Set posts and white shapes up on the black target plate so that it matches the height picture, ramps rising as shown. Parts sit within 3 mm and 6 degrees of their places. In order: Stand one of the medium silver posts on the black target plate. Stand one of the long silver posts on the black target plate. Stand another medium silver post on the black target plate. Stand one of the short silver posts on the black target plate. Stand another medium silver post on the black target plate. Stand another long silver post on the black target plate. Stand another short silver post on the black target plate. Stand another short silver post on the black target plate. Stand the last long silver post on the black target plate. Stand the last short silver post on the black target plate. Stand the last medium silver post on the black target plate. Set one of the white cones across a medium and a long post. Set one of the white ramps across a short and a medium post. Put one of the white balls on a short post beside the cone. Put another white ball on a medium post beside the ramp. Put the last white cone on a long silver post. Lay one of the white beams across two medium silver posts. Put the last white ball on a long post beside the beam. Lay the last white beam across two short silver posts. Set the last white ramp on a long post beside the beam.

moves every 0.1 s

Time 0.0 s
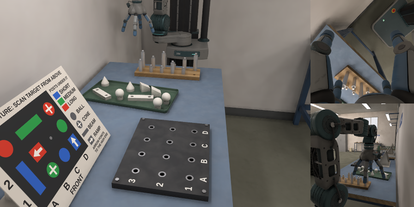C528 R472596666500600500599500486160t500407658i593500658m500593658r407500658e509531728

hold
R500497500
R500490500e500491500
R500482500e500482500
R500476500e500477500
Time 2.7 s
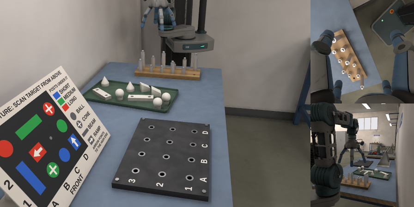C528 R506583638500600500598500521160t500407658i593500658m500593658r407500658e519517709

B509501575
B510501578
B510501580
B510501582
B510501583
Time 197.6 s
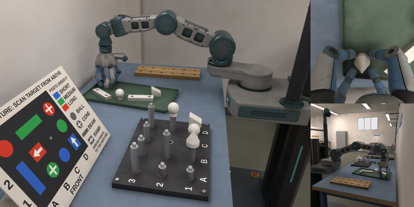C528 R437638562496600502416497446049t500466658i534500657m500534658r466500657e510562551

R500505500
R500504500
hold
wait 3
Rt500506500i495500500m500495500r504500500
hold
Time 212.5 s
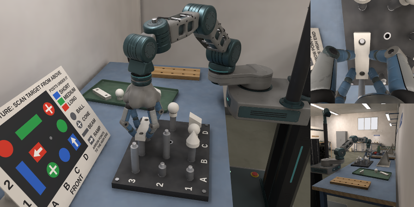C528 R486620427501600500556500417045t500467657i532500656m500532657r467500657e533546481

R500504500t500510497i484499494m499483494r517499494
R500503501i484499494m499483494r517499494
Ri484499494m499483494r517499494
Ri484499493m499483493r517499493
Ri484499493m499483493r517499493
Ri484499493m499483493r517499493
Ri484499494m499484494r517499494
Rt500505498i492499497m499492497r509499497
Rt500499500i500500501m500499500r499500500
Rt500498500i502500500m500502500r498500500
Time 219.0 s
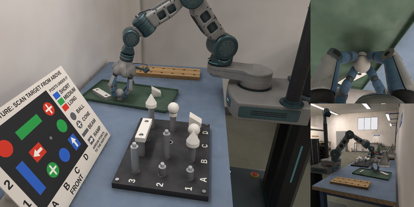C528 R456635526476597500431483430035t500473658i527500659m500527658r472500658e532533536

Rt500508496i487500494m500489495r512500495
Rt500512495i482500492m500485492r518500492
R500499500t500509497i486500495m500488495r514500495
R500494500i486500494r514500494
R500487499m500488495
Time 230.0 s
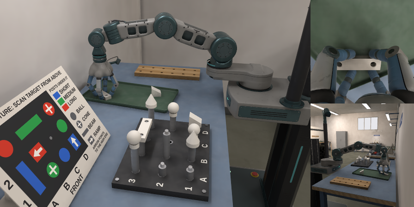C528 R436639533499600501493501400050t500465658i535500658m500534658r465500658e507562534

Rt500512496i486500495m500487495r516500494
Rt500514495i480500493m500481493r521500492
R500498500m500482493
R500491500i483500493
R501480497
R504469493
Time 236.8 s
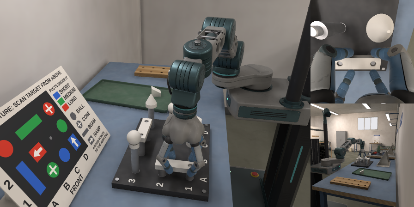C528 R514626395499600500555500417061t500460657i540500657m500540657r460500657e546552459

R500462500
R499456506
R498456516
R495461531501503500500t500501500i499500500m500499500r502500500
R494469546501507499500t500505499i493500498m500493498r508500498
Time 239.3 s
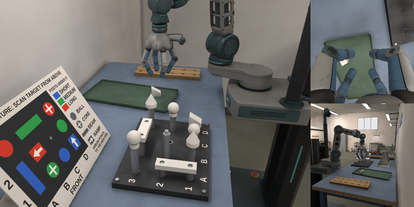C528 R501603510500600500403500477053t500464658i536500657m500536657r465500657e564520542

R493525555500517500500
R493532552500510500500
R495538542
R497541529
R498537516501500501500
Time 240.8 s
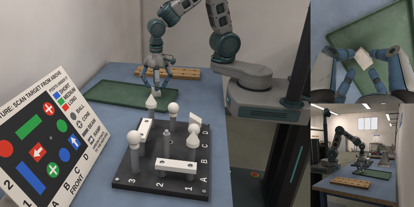C528 R498631536500600500400500494052t500464658i536500657m500536657r465500657e555523548

R500515500500500500500
R500515500
R500514500
R500512500
R500509500
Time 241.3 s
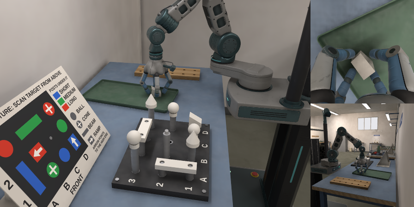C528 R498638535501600500400501494052t500464658i536500657m500536657r465500657e551525546

R500505500
hold
R500501500
hold
Rr499500500
hold
Rt500505500i496500500m500496500r505500500
Rr504500500
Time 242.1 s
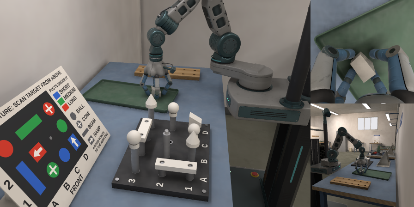C528 R498640535500600500400500494052t500464658i536500657m500535657r465500657e550526546

Rt500505500i496500500m500495500r505500500
Rt500505500i496500500m500495500r505500500
Rt500505500i496500500
Rt500505500i496500500m500495500r505500500
Rt500500499i496500500m500501500r505500500
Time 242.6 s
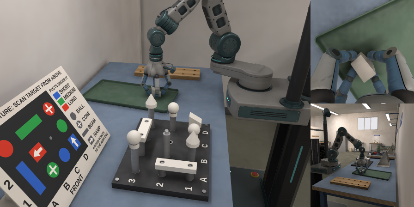C528 R498640535500600500400500494042t500471658i529500657m500531658r471500657e550525546

Ri496500500r505500500
Ri496500500m500500499r505500500
Ri496500500r499500500
Ri499500500m500499500r501500500
Rt500505499i493500497m500492498r508500497
Rt500509497i487500494m500485495r515500494
Rt500512495i483500491m500481492r519500491
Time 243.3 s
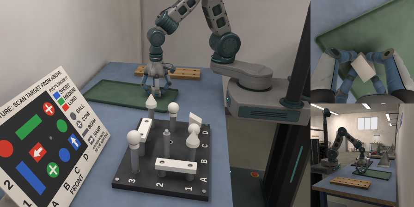C528 R498640536500600500400500494040t500471657i525500657m500530657r476500657e550526546

R500497500i483500492
R501491500
R500481498t500510496
R500470494
R501462484500499500500
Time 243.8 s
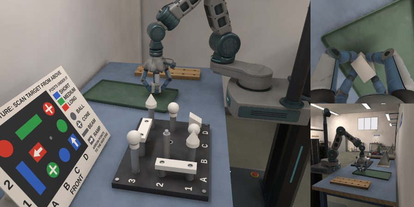C528 R498632534500600500400500494039t500472656i524500657m500529657r476500657e554524547

R502458471500498500500
R503459458500494500500
R503463450500489499500
R503468445501483499500
R503472443500478500500
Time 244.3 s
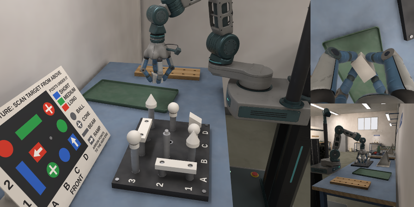C528 R499612513500600500402500478039t500472656i524500657m500529657r476500657e561521540

R504476441500475500500
R504479441500474500500
R504482439500474499500e486505473
R504483439500474499500
R504484440500474500500
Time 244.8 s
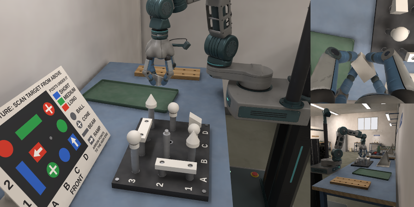C528 R501601482501600501423501437039t500472656i524500657m500529657r476500657e555522526

R504485438499474500500
R504488438499474500500
R504489439500474500500
R504492438500475501500
R504495437499477501500
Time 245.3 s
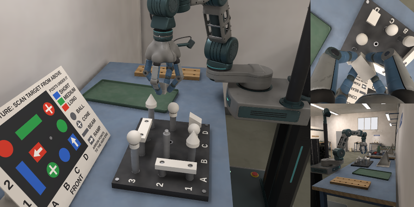C528 R503594449501600501460501408039t500472656i524500657m500529657r476500657e548527504

R504500437499482500500
R504507438499488500500
R504517446500493501500
R503527459
R502529476
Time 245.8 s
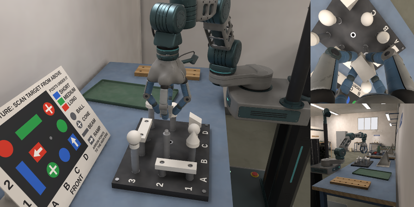C528 R504599421501600501481501402039t500472656i524500657m500529657r476500657e544538479

R500526490
R500517498
R500507500499500500500
hold
hold
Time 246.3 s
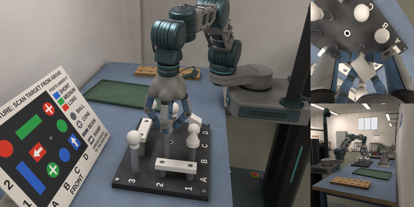C528 R505608417500600501480501402039t500472656i524500657m500529657r476500657e543540477

hold
R500501501499500501500
R500502502
R500502502498500501500
R500502502
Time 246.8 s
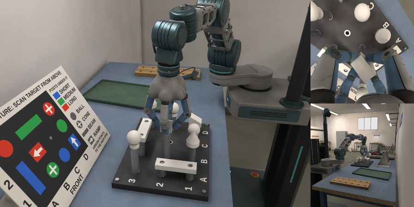C528 R504609417499600499480499402039t500472656i524500657m500529657r476500657e544539479

R500503502499500501500
R500504500
R500506500
R500506500
R500506500
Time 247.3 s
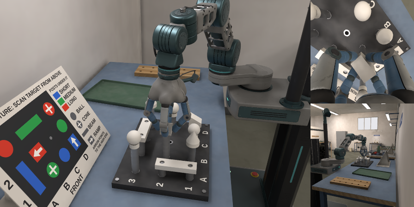C528 R504612417498600498480498402039t500472656i524500657m500529657r476500657e544539479

R501505500
R500504500
R500502500
hold
R500501501
hold
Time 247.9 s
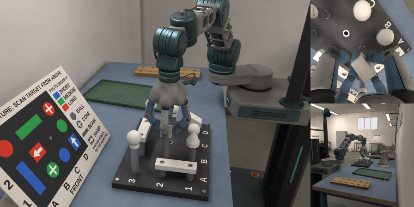C528 R504613417498600498480498402039t500472656i524500657m500529657r476500657e544539479

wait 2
Rt500505498i492500496m499491496r509500496
Rt500499500i501500500m500500501r499500500
Rt500498500i502500500m500502500r498500500
Rt500496500i504500500m500504500r496500500
R500501500t500493500i510500500m500506499r490500500
Rt500493501i510500501m500507500r489500500
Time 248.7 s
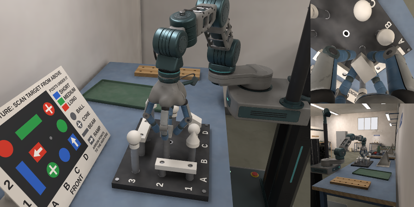C528 R504614417498600498480498402050t500466657i530500657m500534657r470500657e544539479

Rt500497501m500503500r492500500
hold
R500497500i501500500m500499500
R500491500
R501483501
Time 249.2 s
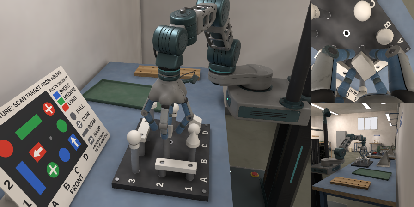C528 R504611417498600498480498402053t500464657i536500657m500536657r464500657e544539479

R503475503
R508467509
R516460517
R517466518
R510482511e509488508
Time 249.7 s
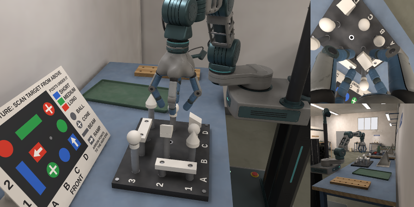C528 R510594423498600497480497402053t500464657i536500657m500536657r464500657e549532486

Re506491498
Re507492494
Re508492493
Re509493493
Re510494492
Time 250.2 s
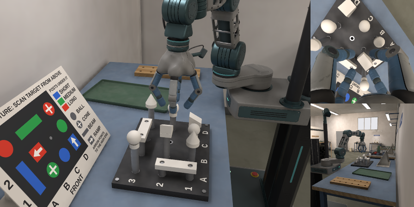C528 R510594424498600498480498402053t500464657i536500657m500536657r464500657e553528484

Re510495491
Re511496491
R503497502t500494500i506500500m500506500r494500500e512495494
R514484514t500482500i518500500m500518500r482500500e519490509
R526470528t500482500i518500500m500518500r482500500
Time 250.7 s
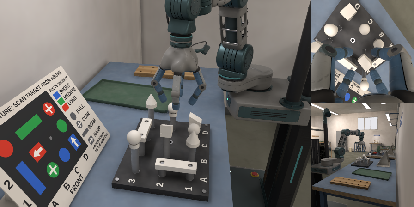C528 R514590427498600498480498402072t500454658i545500658m500545657r455500658e559524483

R534464537
R536466539m500506500
R536470539
R536473539e531497535
R533481536e536501526
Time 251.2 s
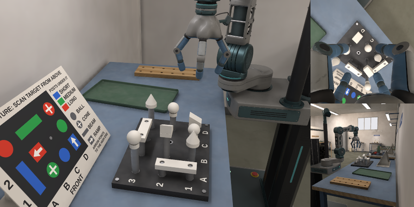C528 R533574447497600497480496402090t500446658i554500657m500554657r446500657e577519504

R528491529e532504520
R519502519
R510509511
R503508505
hold
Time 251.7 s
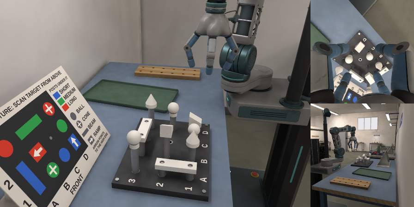C528 R540576454498600498480497402090t500446658i554500657m500554657r446500657e587521511

R500500500
hold
hold
hold
hold
hold
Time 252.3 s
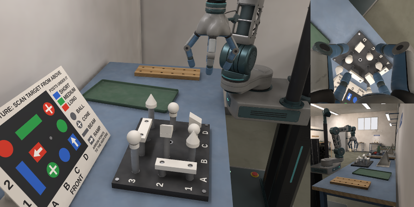C528 R540576454498600498480498402090t500446658i554500657m500554657r446500657e587521510

hold
hold
hold
hold
hold
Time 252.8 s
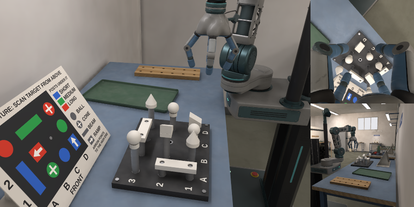C528 R540576454498600498480498402090t500446658i554500657m500554657r446500657e587521510

done
